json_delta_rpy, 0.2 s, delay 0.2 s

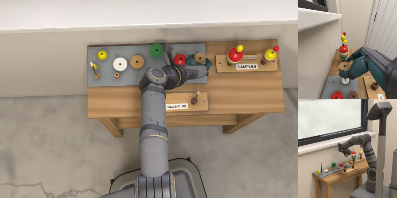R 487 -231 129, 58 -38 -72, -55 -83 0, 17, tips 12 18 104, 12 58 106, 5 36 56. Camera 187 6 1318, 18 -5 -98, -27 -96 -1

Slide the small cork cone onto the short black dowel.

{"arm": {"position": {"x": -29.8, "y": 11.2, "z": 19.8}, "rotation": {"roll": 0.1, "pitch": 0.2, "yaw": -4.2}, "grip": 0.02, "thumb": {"thumb_x": 0.0, "thumb_y": 1.0, "thumb_z": 0.0}, "index": {"index_x": 0.0, "index_y": -1.0, "index_z": 0.0}, "middle": {"middle_x": 0.1, "middle_y": 1.0, "middle_z": -0.6}}}
